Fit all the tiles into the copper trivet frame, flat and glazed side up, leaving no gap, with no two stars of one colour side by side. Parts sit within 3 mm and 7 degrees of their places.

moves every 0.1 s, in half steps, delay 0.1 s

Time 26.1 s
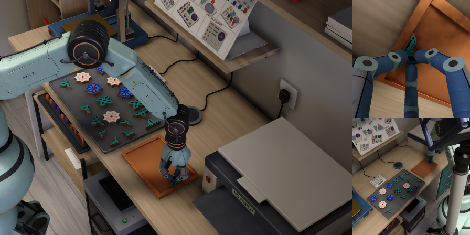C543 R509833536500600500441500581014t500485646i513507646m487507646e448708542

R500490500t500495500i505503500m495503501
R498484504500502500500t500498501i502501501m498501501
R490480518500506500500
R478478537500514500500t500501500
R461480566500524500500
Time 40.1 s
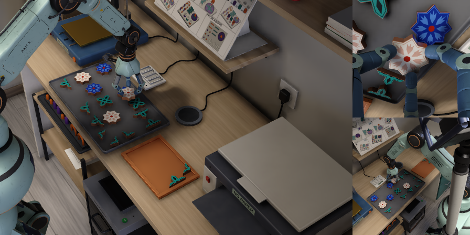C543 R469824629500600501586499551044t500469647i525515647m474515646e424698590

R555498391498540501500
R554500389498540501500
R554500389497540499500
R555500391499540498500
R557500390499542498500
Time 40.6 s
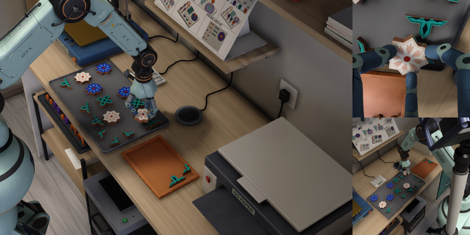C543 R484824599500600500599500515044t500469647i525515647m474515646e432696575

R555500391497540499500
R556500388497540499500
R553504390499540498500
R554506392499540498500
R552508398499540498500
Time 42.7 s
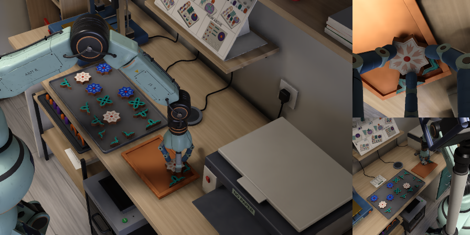C543 R511832550500600499590499456044t500469647i525515647m474515646e448709550

R516500476
R515500479
R511500487
R507502493
R505502497
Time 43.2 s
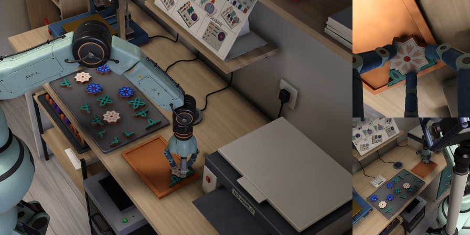C543 R514833545500600499590499456044t500469647i525515647m474515646e450712547

R502502499
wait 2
Ri494497498m506496498
Rt500502499i498499499m502499499
R502500499t500498500i502502500m498501500
R502498499t500497500i504503500m496502500
R500490500t500497500m496503500
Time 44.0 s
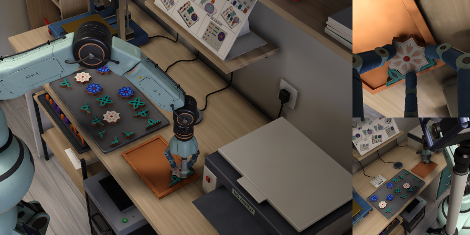C543 R515833545500600499590499456046t500468646i526515647m474515646e450712547

R497482502t500506500i494497500m505497500
R485480509502494499500t500512500i490494500m510494500
R466480521500484500500t500512500i489494500m510494500
R443482537500470500500t500503500i498499500m502499500
R421484551501458502500t500504499i494496498m506497498
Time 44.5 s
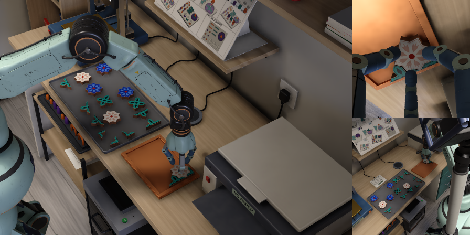C543 R510828548501600499593499464029t500478647i519512647m480511647e445704550

R406490557501452502500t500504500i497498500m504498500
R399494562501448502500t500503499i496497498m504498499
R396498564501446502500t500505498i494496497m506497498
R395498566501446502500t500501500i499499500m501500500
R397500565499448503500t500503499i496498499m504498499
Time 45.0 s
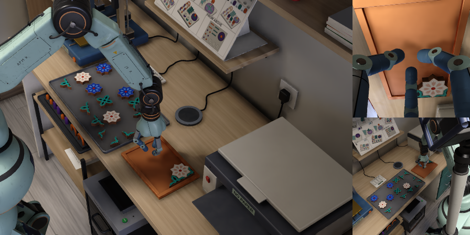C543 R483826564501600500599499511017t500483645i513508644m486508645e433690559

R398500563499448503500t500503499i497498499m503498499
R398500563501446502500t500499500i500500501m500500501
R398502563501446502500t500502500i498499499m502498499
R405508560501450502500t500497502i504503502m496502502
R416512554501456502500
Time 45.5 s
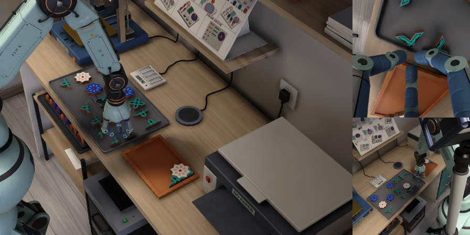C543 R455827581501600500582499558013t500484645i512507645m488507645e422684570

R435516540501466502500i504502502m497502502
R457516526501478502500
R480510513501490502500
R493504504
hold
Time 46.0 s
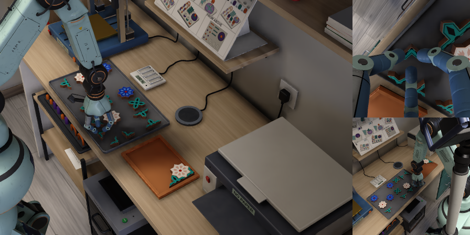C543 R442830589500600500566500575021t500482647i516509647m484509647e419684575

hold
R503512501
R503526501500498500500
R502528499
R500524500
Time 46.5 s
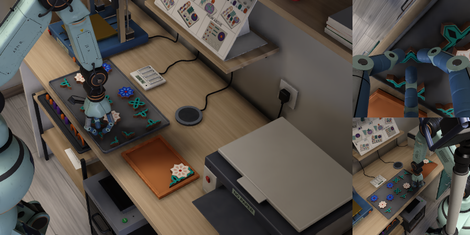C543 R442834589500600500566500575021t500482647i516509647m484509647e423688577

R500514500
hold
hold
R500500500t500505500i496498500m505497500
hold
Rt500505500i495498500m505497500
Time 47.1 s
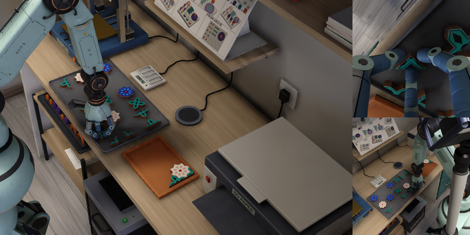C543 R442836589500600500566500575016t500484647i514508647m486508647e424689578

Rt500505500i495497500m505497499
Rt500502499i498499499m503498498
Rt500504497i495497496m506496496
R500500500i495497496
R500496500t500504498
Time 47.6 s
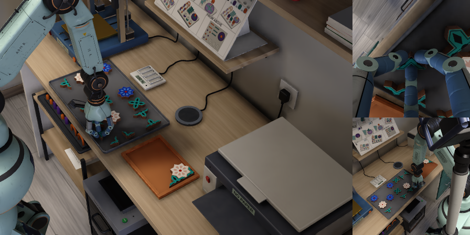C543 R442836589500600500566500575011t500486646i512507646m489506647e424689578

R500488500i496498498
R500474500
R500466500
R500476500
hold
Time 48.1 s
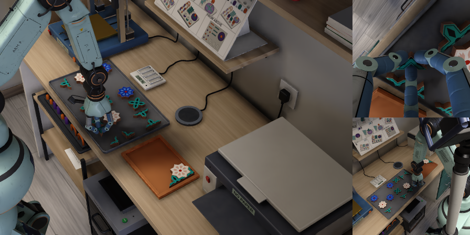C543 R442830589500600501566499575011t500486646i512507646m489506647e420685575

R500500500
hold
R503498498
R515488486
R533478470
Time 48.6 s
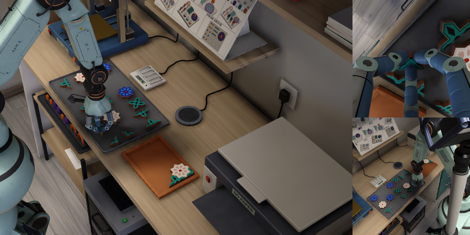C543 R443829588500600500566500575011t500486646i512507646m489506647e420684574

R559480447500498500500
R579490430
R589500420
R584508423497498499500
R566524439
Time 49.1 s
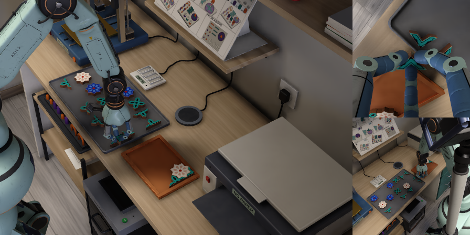C543 R464827570500600501564500576011t500486646i512507646m489506647e427686562

R544536461
R522526482
R507510493
hold
hold
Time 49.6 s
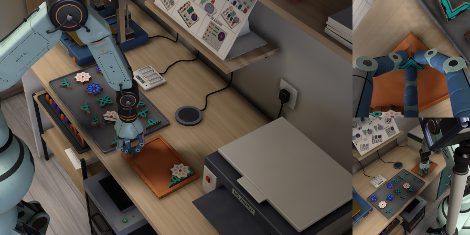C543 R470832565500600500564500577011t500486646i512507646m489506647e433691560

R498504501499500498500
R498510501t500503499m505498498
R498512501499500498500i497498499m504498498
R498510501
R494506501
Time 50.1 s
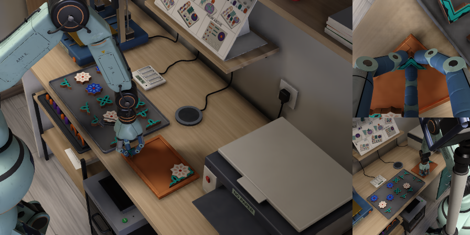C543 R470834565501600499564500577012t500486647i512507646m489507647e434692561

R493502500
R496502500
R497502502
R498502501
hold
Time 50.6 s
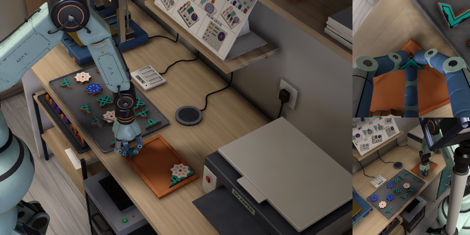C543 R469835565501600499564500577011t500486647i512507646m488507647e434692561

hold
Rt500501499i499499499m502499499
R500500500t500499500i500499500m501500500
Rt500498500i502501500m498501500
R498496501t500496500i504502500m496502500
R498482501
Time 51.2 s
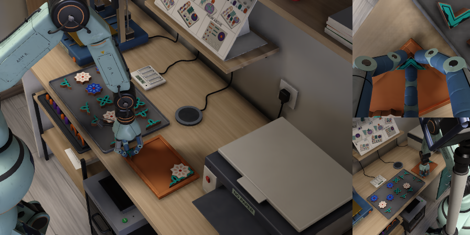C543 R468834565501600499564500577016t500484647i513507646m486508647e434692561

R499470503500502500500i502501500m498501500
R500466519500512500500i501501500m499501500
R497472542501524502500
R498484574501542502500
R497498595503554501500
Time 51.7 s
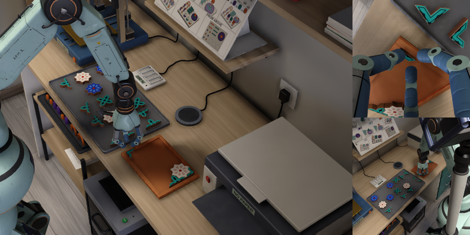C543 R468827574501600499578500563021t500482646i516509646m484509647e429688565

R496512582503546501500
R497520556503534501500
R498514527503518501500
R501504509
R500500500500500500500
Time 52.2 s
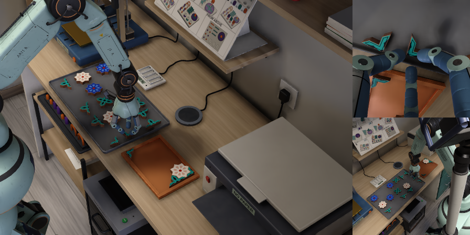C543 R467830588500600501591500541021t500482646i516509646m484509647e429691572

hold
R500500500
R500502500
R498512504
R496524505
R498522504
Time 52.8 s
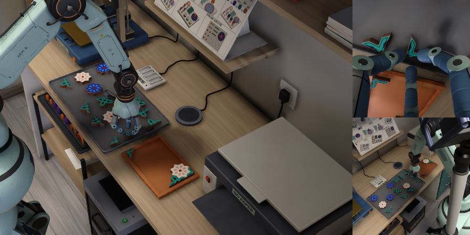C543 R467832588500600500591500541021t500482646i516509646m484509647e430693573

R498516501
R498508504
R494502506
R498500501
R504502495
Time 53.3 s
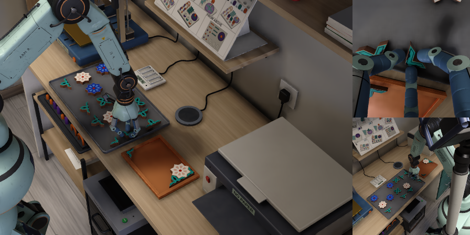C543 R466835589500600500591500541021t500482646i516509646m484509647e431694574

R504506495
R502508499
R500506500
hold
hold
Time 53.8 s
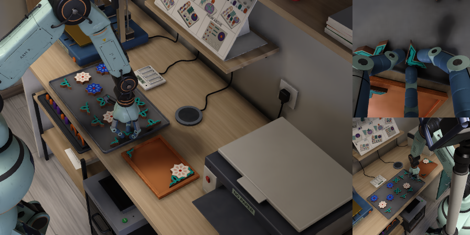C543 R466836588500600500591500541021t500482646i516509646m484509647e432695573

Rt500505500i496498500m505497499
hold
Rt500505500i496498500m505497500
Rt500505500i496498500m504498500
Rt500502499i498499499m502499499
Rt500503498i496497497m504498497
R500498500
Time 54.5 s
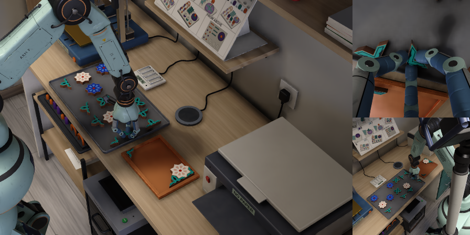C543 R466836588500600500591500541012t500487647i513507647m488507647e432695573

R500494500
R500482500i496498498
R500468500
R500468500
hold
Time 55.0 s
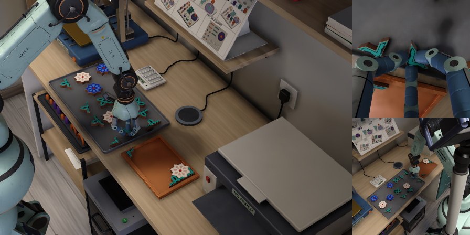C543 R466831588500600500591500541011t500487646i512507646m488507646e429691572

hold
hold
hold
R509490480
R521480457500502500500
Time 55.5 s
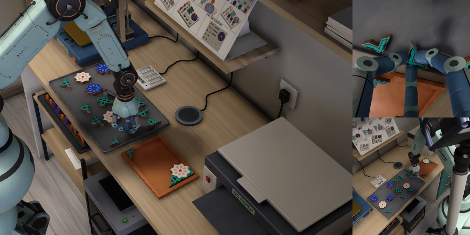C543 R467830588500600500591500541011t500487646i512507646m488507646e429690571

R535480427500504500500
R547486401500504500500
R556492384501504502500
R561498374498506501500
R562500371498506501500
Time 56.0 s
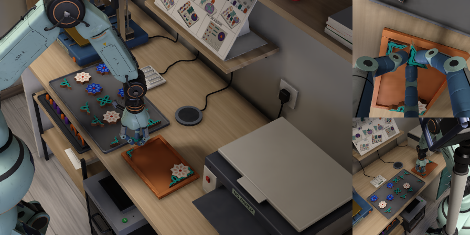C543 R479826563499600501593500538011t500487646i512507646m488507646e434691555

R560502372498504501500
R555508379498504501500
R551516392499504498500
R539526418499504498500
R525532445
